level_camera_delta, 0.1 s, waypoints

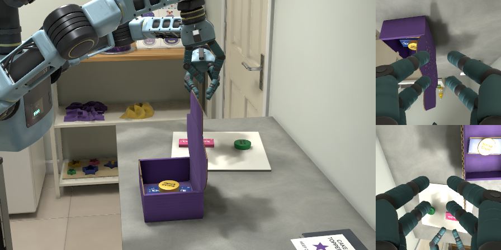R 48 340 1314, 24 97 0, -97 24 0, 20, tips 19 -18 131, 19 18 131, -19 18 131, -19 -18 131. L 43 452 1524, 2 76 -64, 100 -3 1, 20, tips 19 18 131, 19 -18 131, -19 -18 131, -19 18 131. Base. Camera 679, 0 34 94, 100 0 0

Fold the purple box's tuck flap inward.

R500500501501500501499t500500500i500500499m500500499r500500499 L500500501500499500499t500500500i500500501m500500500r500500500 B485383565
